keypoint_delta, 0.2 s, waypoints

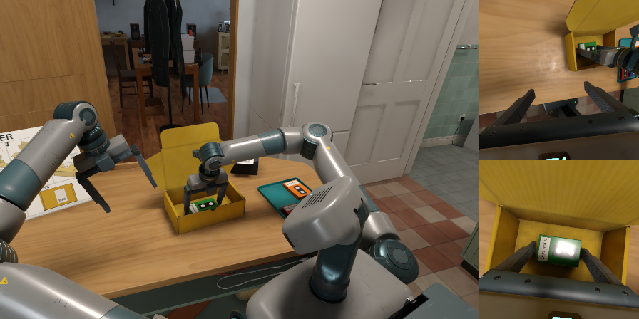R -101 709 910, -14 95 28, 88 0 47, 117. L -280 521 704, 30 94 16, 84 -34 42, 128. Base. Camera 1631, 2 49 87, 100 -5 0

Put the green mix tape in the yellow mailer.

R505445496496501500506501500 L500500500500500501500500501 B500500500
